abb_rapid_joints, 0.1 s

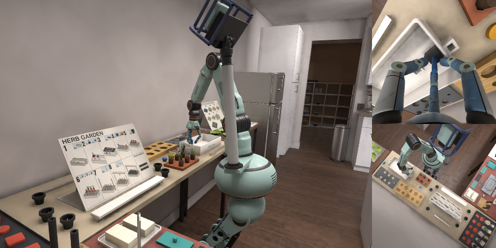R joints 22 12 130 7 30 -46, 324 -131 83, 2 0 -100, 95 32 2, 28, tips 0 -22 146, 19 11 146, -19 11 147. Torso joints 275. Base. Camera -456 1254 517, 51 -84 -19, -85 -52 3
MoveAbsJ [21.5,11.9,129.7,6.6,30.4,-45.8], vmax, fine, tool0;
g_MoveTo 28.1;
Set_thumb [0.0,-22.1,146.0];
Set_index [19.0,11.2,146.2];
Set_middle [-18.9,11.2,146.5];
Set_torso [274.7];
Set_base [0.0,0.0,0.0];

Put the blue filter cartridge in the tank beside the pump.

MoveAbsJ [21.6,10.2,129.4,6.3,32.4,-45.5], vmax, fine, tool0;
g_MoveTo 45.4;
Set_thumb [0.0,-35.1,146.0];
Set_index [30.0,17.2,146.2];
Set_middle [-29.9,17.2,146.5];
